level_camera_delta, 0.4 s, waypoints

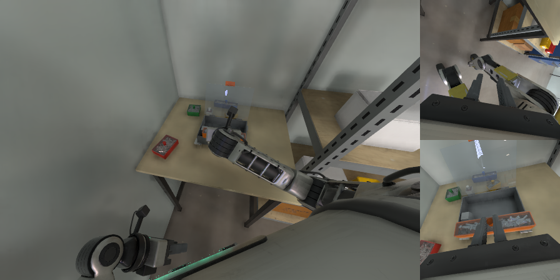R 57 413 392, 11 60 79, 99 0 -14, 14. L -95 524 22, 56 82 9, 83 -55 -12, 32. Base. Head -18 50. Camera 1340, 0 77 64, 100 0 0

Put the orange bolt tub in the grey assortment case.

R504514639501502500486 L500500500 B500500500
